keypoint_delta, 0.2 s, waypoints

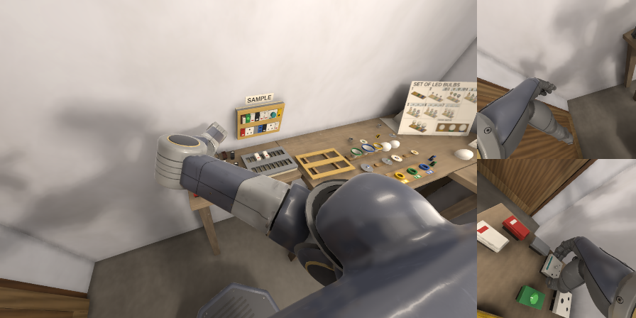R -202 559 492, -8 97 22, -94 0 -33, 43, tips 15 17 125, 23 76 125, 6 75 126, -10 40 66, -21 39 59. L -466 272 29, 0 100 0, 57 0 -82, 96, tips 15 12 123, 21 -106 124, 4 -106 125, -13 -107 122, -28 -104 102. Base. Head -35 45. Camera 586, 0 70 71, 100 0 0

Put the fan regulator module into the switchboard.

R499500500488499494516500506t500501499i500498500m500498499r500500499l499500500 L500500500500500500500500500 B500500500
